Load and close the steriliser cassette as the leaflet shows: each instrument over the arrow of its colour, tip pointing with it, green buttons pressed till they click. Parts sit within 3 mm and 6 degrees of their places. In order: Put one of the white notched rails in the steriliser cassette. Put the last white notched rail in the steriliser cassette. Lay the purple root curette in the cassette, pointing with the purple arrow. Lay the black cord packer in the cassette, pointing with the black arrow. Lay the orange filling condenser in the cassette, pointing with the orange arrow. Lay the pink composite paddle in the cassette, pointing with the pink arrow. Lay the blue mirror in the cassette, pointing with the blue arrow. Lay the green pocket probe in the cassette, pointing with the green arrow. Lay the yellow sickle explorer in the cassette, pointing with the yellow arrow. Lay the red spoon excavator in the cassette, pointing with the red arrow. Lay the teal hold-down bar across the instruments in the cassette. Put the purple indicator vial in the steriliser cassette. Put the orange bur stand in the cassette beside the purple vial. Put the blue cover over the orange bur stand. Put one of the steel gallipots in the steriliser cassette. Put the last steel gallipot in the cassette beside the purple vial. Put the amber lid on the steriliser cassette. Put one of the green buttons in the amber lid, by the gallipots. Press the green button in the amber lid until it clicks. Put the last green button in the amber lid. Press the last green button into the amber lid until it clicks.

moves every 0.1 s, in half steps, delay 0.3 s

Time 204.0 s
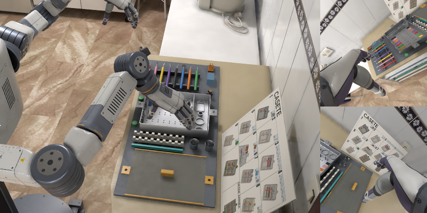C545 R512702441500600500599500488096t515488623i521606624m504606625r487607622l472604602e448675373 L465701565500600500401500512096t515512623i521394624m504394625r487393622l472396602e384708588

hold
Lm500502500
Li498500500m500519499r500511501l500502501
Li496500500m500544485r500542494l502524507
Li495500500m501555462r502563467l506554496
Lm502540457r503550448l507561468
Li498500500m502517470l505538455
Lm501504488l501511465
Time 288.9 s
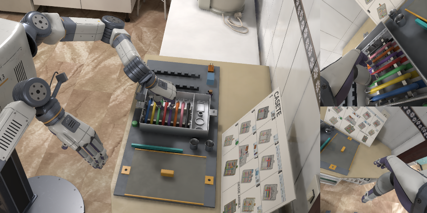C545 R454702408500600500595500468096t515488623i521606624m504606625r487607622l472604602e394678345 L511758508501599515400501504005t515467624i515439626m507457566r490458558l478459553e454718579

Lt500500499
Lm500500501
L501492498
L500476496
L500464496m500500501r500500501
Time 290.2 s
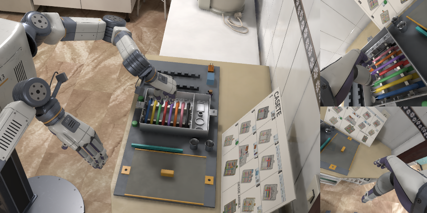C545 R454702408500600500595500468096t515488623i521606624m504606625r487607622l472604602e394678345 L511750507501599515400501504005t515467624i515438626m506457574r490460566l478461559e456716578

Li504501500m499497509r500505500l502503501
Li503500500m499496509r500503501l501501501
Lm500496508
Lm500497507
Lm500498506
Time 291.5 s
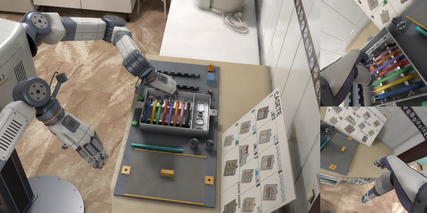C545 R454702408500600500595500468096t515488623i521606624m504606625r487607622l472604602e394678345 L511750507501599515400501504007t515467624i521439626m505452599r491467567l480465560e456716578

L493488466496536500500m500498505
L492490455495550502500m500498505
L491496448494558504500m500498505e499490506
L490500445492560503500m500498505e500490504
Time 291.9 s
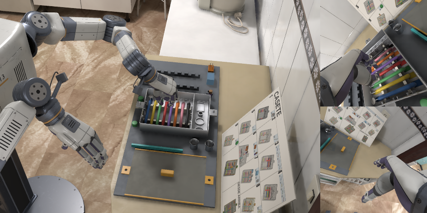C545 R454702408500600500595500468096t515488623i521606624m504606625r487607622l472604602e394678345 L510749504502599514401500513007t515467624i521439626m505451606r491467567l480465560e456716578

L490500445492560503500m499498504
L488500444492562503500m499498504
L490498445492562503500m500498504
L490500445492562503500m500498504
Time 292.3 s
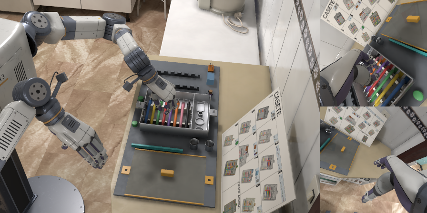C545 R454702408500600500595500468096t515488623i521606624m504606625r487607622l472604602e394678345 L508748494505599509413500550009t515467624i521439626m505448612r491467567l480465560e456714579

L490500445492560503500m500497504
L490502445492560503500m500497504
L492506446492560503500m500497504
L492514446492562503500m500497504
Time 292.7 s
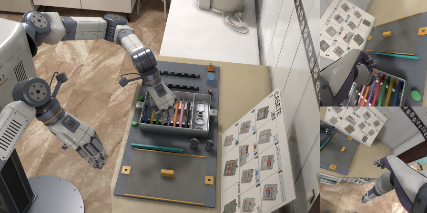C545 R454702408500600500595500468096t515488623i521606624m504606625r487607622l472604602e394678345 L506748483505600502442501581010t515467624i521439626m505446618r491467567l480465560e458714577

L493520448492560503500m500497504
L492522455495556502500m500497503
L494522464495546502500
L496520474496536500500
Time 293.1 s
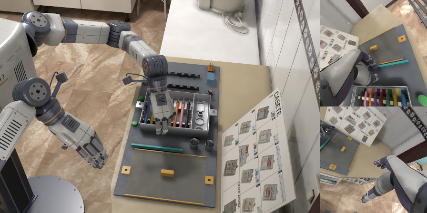C545 R454702408500600500595500468096t515488623i521606624m504606625r487607622l472604602e395678345 L504749471502600495480505598012t515467624i521439626m504441623r491467567l480465560e462716570

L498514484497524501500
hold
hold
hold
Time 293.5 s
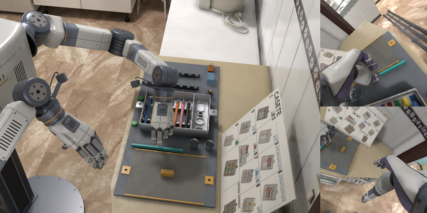C545 R454702408500600500595500468096t515488623i521606624m504606625r487607622l472604602e395678345 L503754464500600492510508599013t515467624i521439626m504439625r491467567l480465560e465720560

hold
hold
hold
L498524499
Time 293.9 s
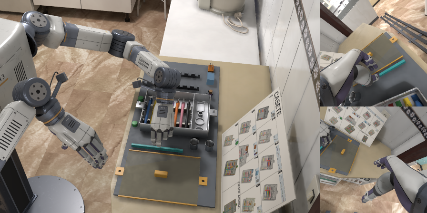C545 R454702408500600500595500468096t515488623i521606624m504606625r487607622l472604602e394678345 L503754464499600492512509599013t515467624i521439626m504439625r491467567l480465560e466720558

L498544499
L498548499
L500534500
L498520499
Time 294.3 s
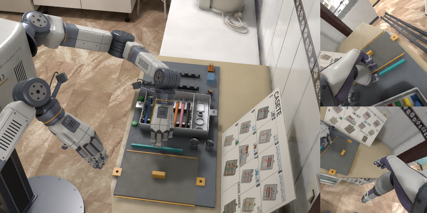C545 R454702408500600500595500468096t515488623i521606624m504606625r487607622l472604602e394678345 L503757464499600492512508599013t515467624i521439626m504439625r491467567l480465560e465721559

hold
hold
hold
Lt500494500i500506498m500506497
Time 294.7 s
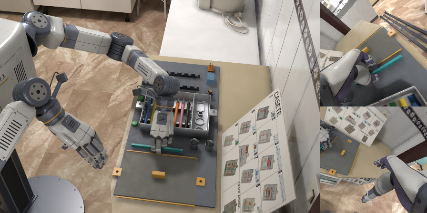C545 R454702408500600500595500468096t515488623i521606624m504606625r487607622l472604602e394678345 L503763464499600492512508599013t515467624i521439626m504439625r491467567l480465560e464724558

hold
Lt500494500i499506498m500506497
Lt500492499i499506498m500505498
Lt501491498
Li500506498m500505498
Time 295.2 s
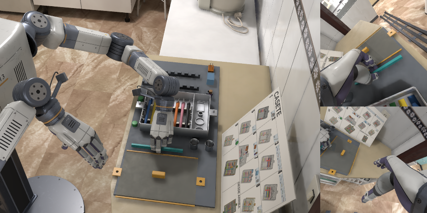C545 R454702408500600500595500468096t515488623i521606624m504606625r487607622l472604602e394678345 L503763464499600492512508599006t515464624i521444624m504443623r491467567l480465560e464724558

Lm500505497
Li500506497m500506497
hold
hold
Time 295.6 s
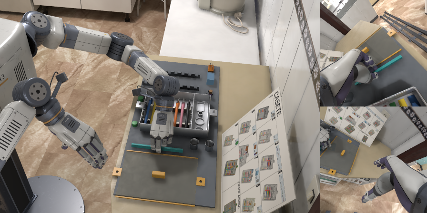C545 R454702408500600500595500468096t515488623i521606624m504606625r487607622l472604602e394678345 L503763464499600492512508599004t515464625i521445624m504445623r491467567l480465560e464724558

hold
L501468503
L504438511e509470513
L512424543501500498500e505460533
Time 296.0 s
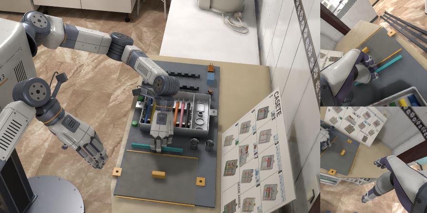C545 R454702408500600500595500468096t515488623i521606624m504606625r487607622l472604602e394678345 L503763464499600492512508599004t515465625i521446623m504446622r491467567l480465560e464724558

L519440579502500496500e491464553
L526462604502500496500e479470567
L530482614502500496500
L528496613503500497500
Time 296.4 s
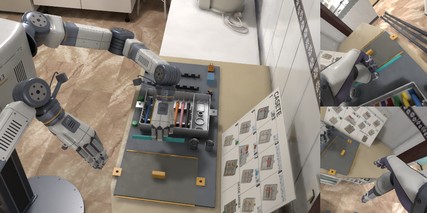C545 R454702408500600500595500468096t515488623i521606624m504606625r487607622l472604602e394678345 L504752469500600492512508599004t515465625i521446623m504447622r491467567l480465560e465719561

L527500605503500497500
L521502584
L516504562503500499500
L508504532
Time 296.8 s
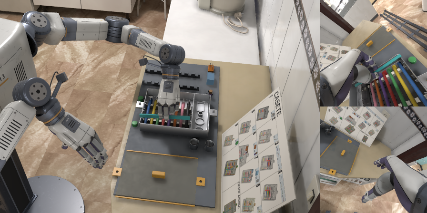C545 R454702408500600500595500468096t515488623i521606624m504606625r487607622l472604602e394678345 L510748491503600493512506599004t515465625i521446623m504447622r491467567l480465560e460714574

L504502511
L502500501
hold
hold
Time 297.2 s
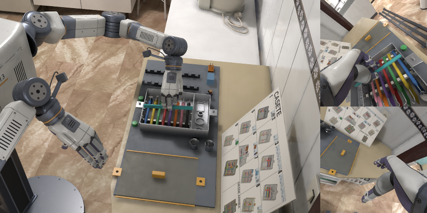C545 R454702408500600500595500468096t515488623i521606624m504606625r487607622l472604602e394678345 L512749502503600494513505599003t515465625i521446623m504447622r491467567l480465560e456712580

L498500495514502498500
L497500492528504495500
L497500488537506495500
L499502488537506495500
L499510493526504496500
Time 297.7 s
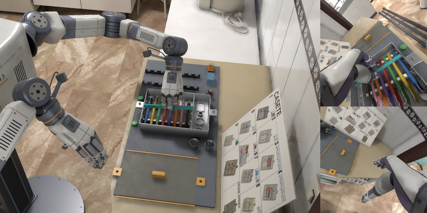C545 R454702408500600500595500468096t515488623i521606624m504606625r487607622l472604602e395678345 L512749502504600498513502599003t515465625i521446623m504447622r491467567l480465560e457712579

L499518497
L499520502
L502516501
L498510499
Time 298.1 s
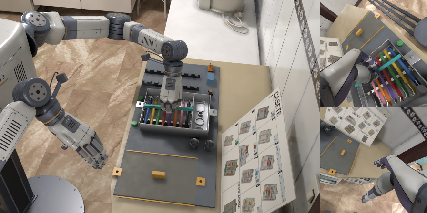C545 R454702408500600500595500468096t515488623i521606624m504606625r487607622l472604602e394678345 L512750501507598520516479596003t515465625i521446623m504447622r491467567l480465560e462710573

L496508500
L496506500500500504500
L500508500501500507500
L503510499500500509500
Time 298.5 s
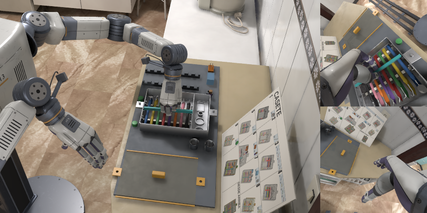C545 R454702408500600500595500468096t515488623i521606624m504606625r487607622l472604602e395678345 L512753501507597521516478596003t515465625i521446623m504447622r491467567l480465560e462711573

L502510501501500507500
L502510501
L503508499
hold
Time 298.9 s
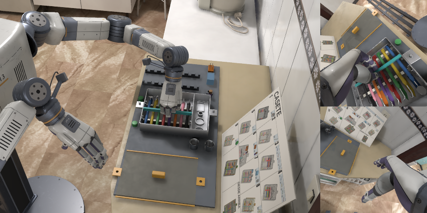C545 R454702408500600500595500468096t515488623i521606624m504606625r487607622l472604602e394678345 L512755501504598521517478596004t515465625i521446623m504447622r491467567l480465560e462712572

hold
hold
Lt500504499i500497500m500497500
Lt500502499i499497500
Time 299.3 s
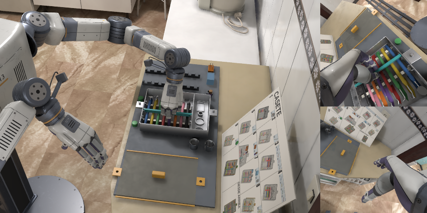C545 R454702408500600500595500468096t515488623i521606624m504606625r487607622l472604602e394678345 L512756501502598522517478596004t516465625i521446623m504447622r491467567l480465560e463712571

Lt500502499i499497500
Lt500506500i500497500m500496501
Lt499503500i500496500m500495502
Lt499500500i501497501m500496502
Li500501501
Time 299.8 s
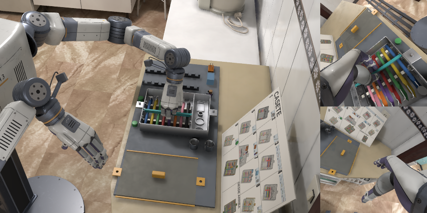C545 R454702408500600500595500468096t515488623i521606624m504606625r487607622l472604602e394678345 L512756501502598522517478596008t516467624i521443623m504444622r491467567l480465560e463712571

Lt500497500m500500501
Li500501500m500500501
Li500499501
hold
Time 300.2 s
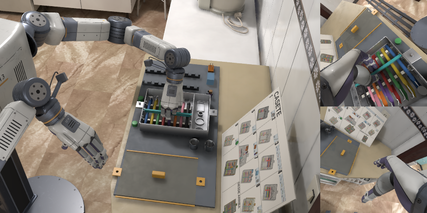C545 R454702408500600500595500468096t515488623i521606624m504606625r487607622l472604602e394678345 L512756501502598522517478596015t515469624i521440624m504439624r491467567l480465560e463712571

hold
Li500499500
L504488502499498502500
L509464504e505480502
L527452519496488498500
L553458539493472497500
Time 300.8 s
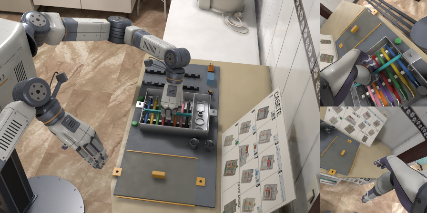C545 R454702408500600500595500468096t515488623i521606624m504606625r487607622l472604602e394678345 L512756501502598522517478596013t515467624i521440625m504439625r491467567l480465560e463712571

L574474555490460498500
L583488564488454497500
L587496565489454495500
L585498565489454495500
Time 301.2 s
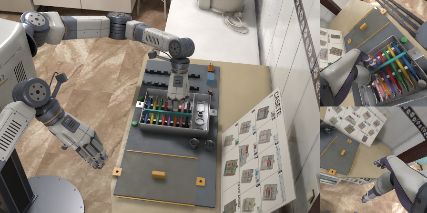C545 R454702408500600500595500468096t515488623i521606624m504606625r487607622l472604602e394678345 L519748506500598518505482598013t515467624i521439625m504439625r491467567l480465560e463709572

L583498564489456495500
L585500565490456493500
L581506563490456493500
L575512558491460496500
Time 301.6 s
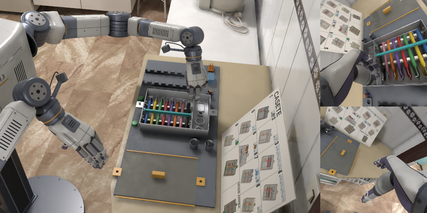C545 R454702408500600500595500468096t515488623i521606624m504606625r487607622l472604602e394678345 L536747518498599510473490596013t515467624i521439625m504439625r491467567l480465560e462708574

L560518547493466497500
L546520534495474496500
L529518519497482497500
L512510508
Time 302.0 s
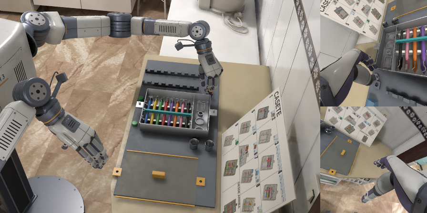C545 R454702408500600500595500468096t515488623i521606624m504606625r487607622l472604602e394678345 L552748530498600502447497585013t515467624i521439625m504439625r491467567l480465560e464707572

hold
hold
L500518500t500504500i496497501m501512488r499493499l499497498
L502534501i495496501m502520459e499506497
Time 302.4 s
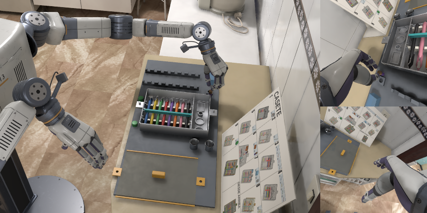C545 R454702408500600500595500468096t515488623i521606624m504606625r487607622l472604602e394678345 L557751534500600500438500579013t515467624i521439625m504439625r491467567l480465560e465708570

L503540499m502514456
L503526499i497499500m501502468l500499500
L498514499m500497489l500499501
L498504499m500500496
Lm500500498
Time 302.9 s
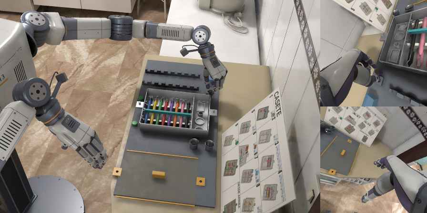C545 R454702408500600500595500468096t515488623i521606624m504606625r487607622l472604602e394678345 L557756534500600500439500579009t515471624i516436626m506459587r490461566l479462558e465709569

hold
Lm500500499
Lt500495500i501506500
hold
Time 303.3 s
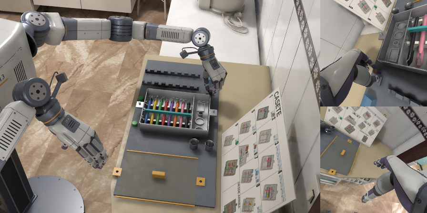C545 R454702408500600500595500468096t515488623i521606624m504606625r487607622l472604602e394678345 L557758534500600500439500579010t515471624i515436626m506456575r490460566l478461559e465710569

Lt500495500i501506500
Lt500499500i500502500
Lt501496499i501506498m500500499
Lt501491497i501510496m500500497r500500497l501499498
Lt501488496i502512495
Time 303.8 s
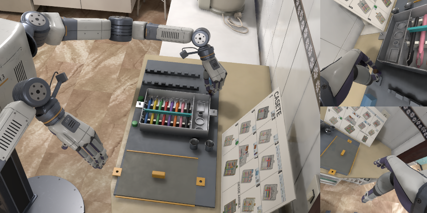C545 R454702408500600500595500468096t515488623i521606624m504606625r487607622l472604602e394678345 L557758534500600500439500579004t515468625i516440626m506456575r490460566l478461559e465710569

Li502511496m500500497r500500497l501499497
L500486500t501488497m500500497r500500497
L500458500m500500497r500500497l501500498
L494436484m500500497r500500497l500500498
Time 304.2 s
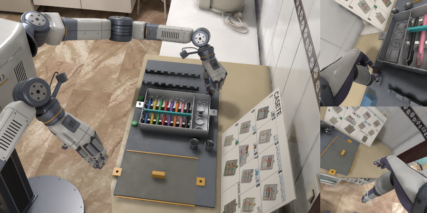C545 R454702408500600500595500468096t515488623i521606624m504606625r487607622l472604602e394678345 L557758534500600500439500579003t515467624i516442625m506456572r490460564l479461557e465710569

L483428460
L469444431t502488496m500500497r500499497l500500498
L462466413
L460496409m500500497r500499498l500499498
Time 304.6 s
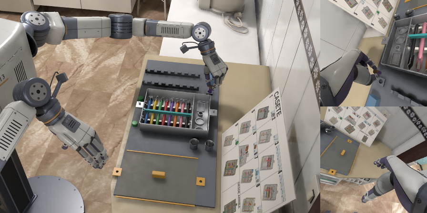C545 R454702408500600500595500468096t515488623i521606624m504606625r487607622l472604602e394678345 L556749532500600500439500579003t514467624i516442625m506456568r490460560l479460554e465708570

L463522416e497512497
L471536432t502489497m500500497r500499498
L479538453
L486528472m500499498r500499499l500499499
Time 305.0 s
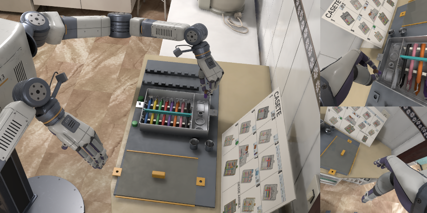C545 R454702408500600500595500468096t515488623i521606624m504606625r487607622l472604602e394678345 L549744515500600501439500579003t515467624i516442625m506456565r490459558l478460552e464707572

hold
hold
L502500501r499498499
hold
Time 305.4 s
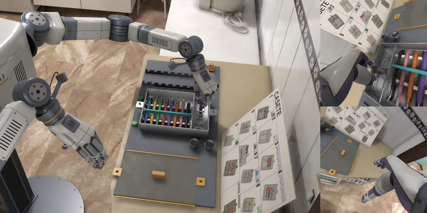C545 R454702408500600500595500468096t515488623i521606624m504606625r487607622l472604602e394678345 L545751507500600500439500579003t515467624i516442625m506455563r490458556l478459551e464710570

hold
L501504498502500501500
L503508497504500502500
L503512497
L503512499
L500512500
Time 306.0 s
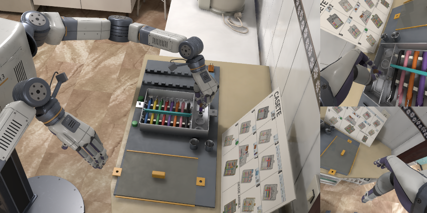C545 R454702408500600500595500468096t515488623i521606624m504606625r487607622l472604602e394678345 L545751506500600501439499579003t515467624i516442625m506455562r489457556l478458551e464710570

L500508500t503488497
L500506500
L500506500
L498508499
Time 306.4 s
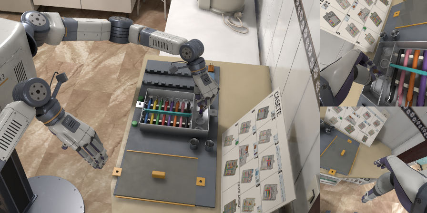C545 R454702408500600500595500468096t515488623i521606624m504606625r487607622l472604602e394678345 L545754506499600502439498579003t515467624i516442625m506455562r489457556l478458551e464711569

L500510500
L500512500
L500512500
L500510500
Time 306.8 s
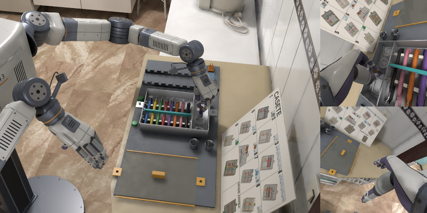C545 R454702408500600500595500468096t515488623i521606624m504606625r487607622l472604602e394678345 L545755506499600502439498579003t516467624i516442625m506455562r489457556l478458551e464712569

hold
hold
hold
Lt501493498i501506498
